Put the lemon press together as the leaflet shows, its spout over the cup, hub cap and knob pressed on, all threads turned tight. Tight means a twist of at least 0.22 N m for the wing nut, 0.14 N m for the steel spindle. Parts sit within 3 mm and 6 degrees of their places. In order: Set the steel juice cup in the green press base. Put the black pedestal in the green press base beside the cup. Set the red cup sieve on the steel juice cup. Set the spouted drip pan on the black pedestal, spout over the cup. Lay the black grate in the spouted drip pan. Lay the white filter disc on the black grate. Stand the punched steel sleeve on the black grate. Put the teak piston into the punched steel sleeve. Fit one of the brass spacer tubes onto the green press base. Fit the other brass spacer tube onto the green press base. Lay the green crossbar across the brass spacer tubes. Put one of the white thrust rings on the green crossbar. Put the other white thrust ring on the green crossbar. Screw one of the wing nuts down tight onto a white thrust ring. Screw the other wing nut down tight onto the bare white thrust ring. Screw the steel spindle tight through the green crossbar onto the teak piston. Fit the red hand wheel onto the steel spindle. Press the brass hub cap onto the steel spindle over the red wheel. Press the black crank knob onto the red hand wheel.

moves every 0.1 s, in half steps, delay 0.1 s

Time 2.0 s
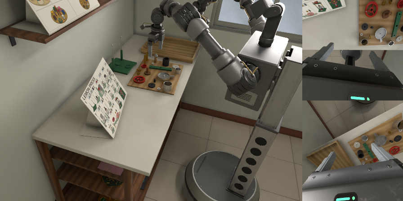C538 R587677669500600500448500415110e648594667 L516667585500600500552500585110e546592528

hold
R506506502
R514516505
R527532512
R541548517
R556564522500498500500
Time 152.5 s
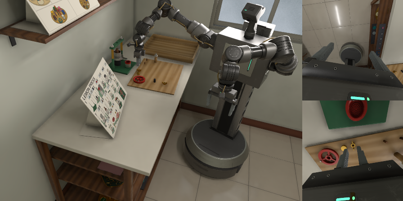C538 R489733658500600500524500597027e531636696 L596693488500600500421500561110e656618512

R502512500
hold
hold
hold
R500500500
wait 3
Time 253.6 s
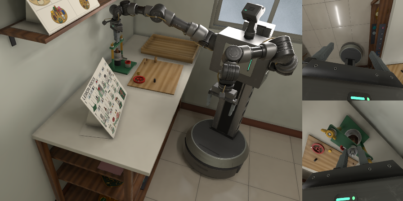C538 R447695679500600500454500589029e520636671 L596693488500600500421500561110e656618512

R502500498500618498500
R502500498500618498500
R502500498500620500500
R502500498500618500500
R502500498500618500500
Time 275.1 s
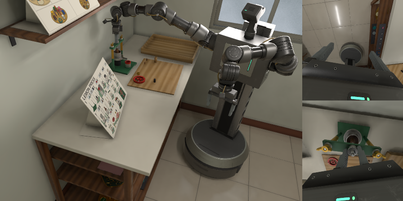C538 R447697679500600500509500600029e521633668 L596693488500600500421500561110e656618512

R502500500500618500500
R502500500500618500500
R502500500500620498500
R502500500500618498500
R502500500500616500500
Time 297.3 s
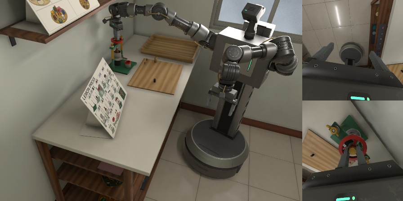C538 R447692679499600500436499577023e521631662 L597693488500600500421500561110e656618512

hold
R500508500
R500504500
R500502500
hold
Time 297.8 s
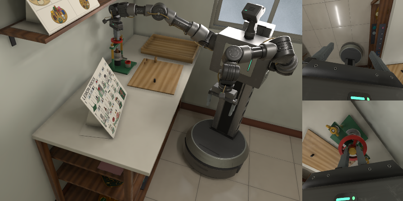C538 R447692679500600500436500577023e521632662 L596693488500600500421500561110e656618512

hold
R500498500
R500494500
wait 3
R500494500500500502510
hold
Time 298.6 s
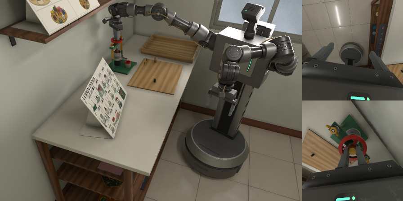C538 R447692679500600500436500577023e521631662 L596693488500600500421500561110e656618512

hold
hold
R500494500
R500482500
R502472500
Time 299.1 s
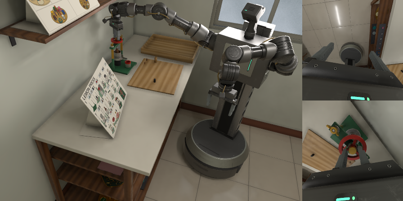C538 R447691679500600500436500577033e521631662 L596693488500600500421500561110e656618512

R502472500
R506480494
R511492481
R521500464
R534506449
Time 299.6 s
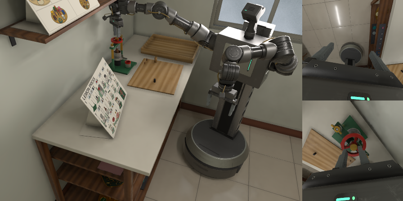C538 R448686676500600500436500577033e523626660 L596693488500600500421500561110e656618512

R550512440
R565518431
R577526430e546440525
R585534434
R588542440
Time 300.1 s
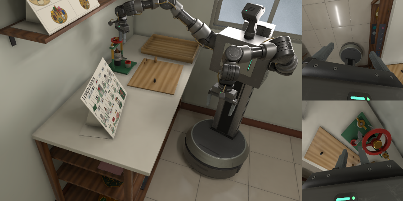C538 R461690662499600500436499577033e532613662 L596693488500600500421500561110e656618512

R590548441
R590550443
R588552444
R586554446
R586556446
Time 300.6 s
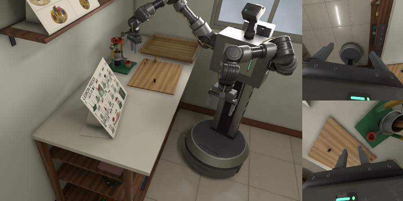C538 R483702647499600501436499577033e539607673 L596693488500600500421500561110e656618512

R584558446
R584560446
R582562448
R581564450
R575564453498500498500
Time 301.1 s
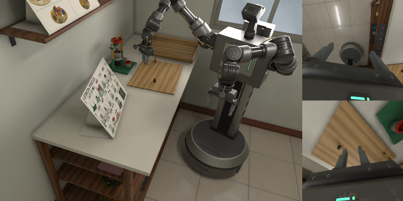C538 R504717634499600501436499577033e537610674 L596693488500600500421500561110e656618512

R563562459
R550556468
R534548477
R521534486
R510522495
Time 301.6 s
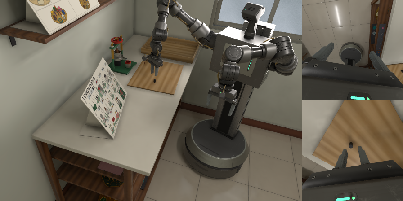C538 R519733624500600500436500577033e529618666 L596693488500600500421500561110e656618512

R504512500
hold
hold
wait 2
R500500500
hold
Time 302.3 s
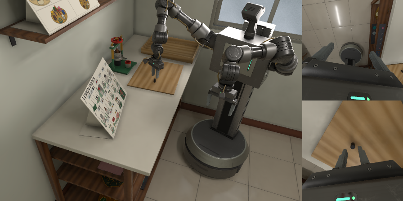C538 R520735624500600500436500577033e528619665 L596693488500600500421500561110e656618512

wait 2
R498518500
R498536500500498500500
R498544500
R498540500
R502528500
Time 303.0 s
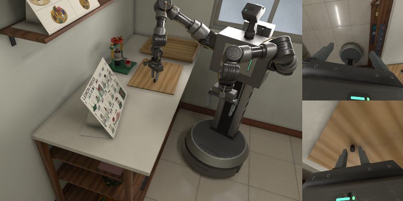C538 R520741624500600500436500577033e525623663 L596693488500600500421500561110e656618512

R502514500
R502504500
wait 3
R500500500500500500467
hold
hold
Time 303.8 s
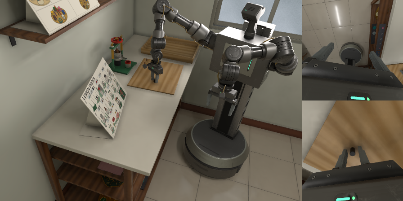C538 R520745624500600500436500576033e524626662 L596693488500600500421500561110e656618512

hold
hold
hold
R500498500
R500486502
R498470504
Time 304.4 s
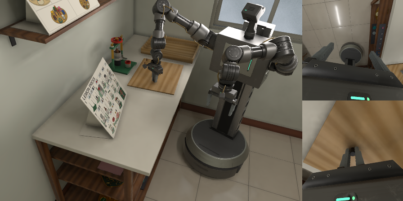C538 R520745624500600500436500576015e524626662 L596693488500600500421500561110e656618512

R491454511e523466518
R479444518500498500500
R466434531500496500500
R455428541502496500500
R442430554502496500500
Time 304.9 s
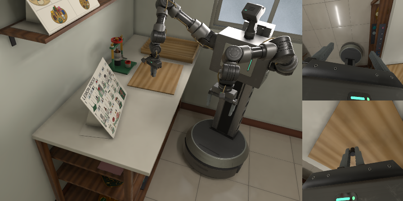C538 R516733627500600499434501576015e530618669 L596693488500600500421500561110e656618512

R434436561502494500500
R430438563500492500500
R428440563500492500500
R429440565500494502500
R430440565502494502500
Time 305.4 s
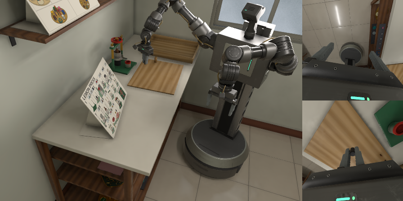C538 R499716642500600499430501572015e538612680 L596693488500600500421500561110e656618512

R430438563502494502500
R430438563502494500500
R430440563500494500500
R428440563500492500500
R429440565500492500500
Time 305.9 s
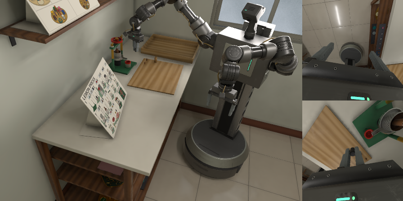C538 R482701658500600500427501568015e541608678 L596693488500600500421500561110e656618512

R429442565502494502500
R429448565502494502500
R427456567502494500500
R429468565500494500500
R434478559500494502500
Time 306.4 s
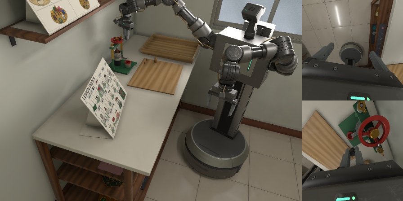C538 R462686677501600500422501563015e531615666 L597693488500600500421500561110e656618512

R445486550500496502500
R459492539500496500500
R474498526
R485502515
R494502506
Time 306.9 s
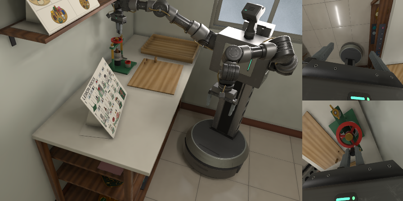C538 R451683687501600500420501560015e523628665 L596693488500600500421500561110e656618512

hold
hold
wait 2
R500500502
hold
hold
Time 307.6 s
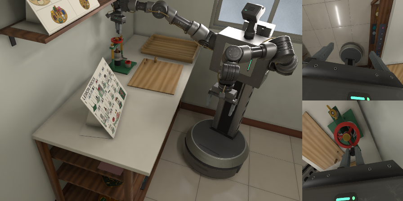C538 R450683687500600500420500560015e523629666 L596693488500600500421500561110e656618512

hold
R500516500
R498532500
R500532500
R500522500500500502500
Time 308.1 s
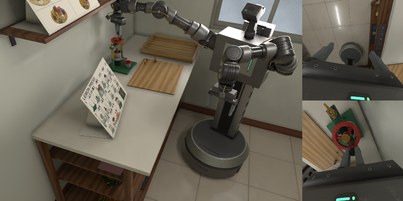C538 R450687688500600500420501560015e522630666 L596693488500600500421500561110e656618512

R500512500
R502510500
R500512500
R500514500
R500514500
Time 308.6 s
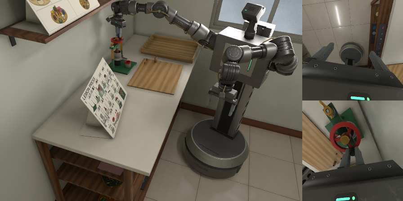C538 R450691688500600500420500560015e523630667 L596693488500600500421500561110e656618512

R500518500
hold
hold
R500508500
R500502500
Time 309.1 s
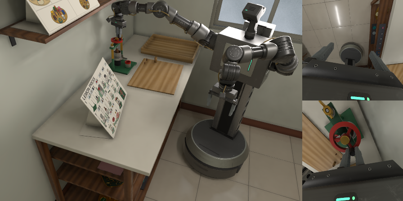C538 R450691688499600500420499560015e523629668 L597693488500600500421500561110e656618512

R500500500
hold
hold
R500496500
R500492500
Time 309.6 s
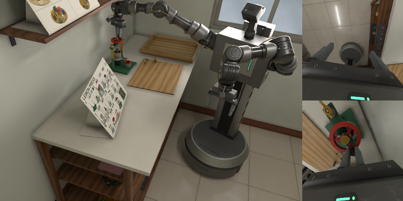C538 R450691688500600500420500560015e523629667 L596693488500600500421500561110e656618512

hold
R500494500
hold
hold
R500494500500500500510
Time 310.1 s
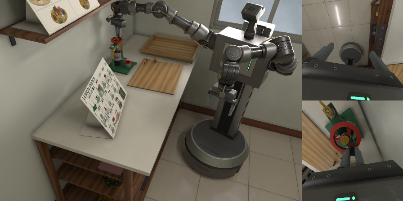C538 R450690688500600500420500560015e523629667 L596693488500600500421500561110e656618512

R500494500500500500509
hold
hold
hold
hold
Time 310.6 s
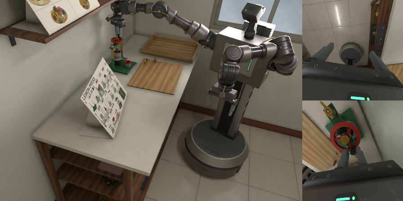C538 R450690688500600500420500560024e522630667 L596693488500600500421500561110e656618512

R500492500
R502476500
R502464500
R502464498
R504474504
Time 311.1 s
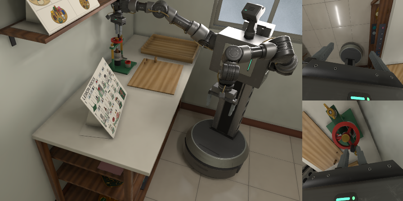C538 R450685688500600500420500560024e523629667 L596693488500600500421500561110e656618512

R509490511
R521500519
R535506520
R551508514
R569514505
